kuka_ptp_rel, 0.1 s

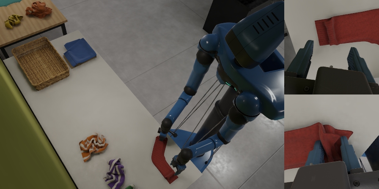R joints -38 -4 88 1 -81 73, 343 -8 816, 3 4 -100, -58 -81 -5, 33. L joints 10 -15 120 -2 -95 -10, 371 277 942, 16 6 -98, 2 -100 -6, 64. Torso joints 811. Base. Camera 845 631 2554, -22 -51 -83, -95 29 8

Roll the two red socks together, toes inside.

R: PTP_REL {A1 -0.08, A2 0.19, A3 -0.19, A4 -0.09, A5 -0.13, A6 0.10}
R: GRIP(32.9)
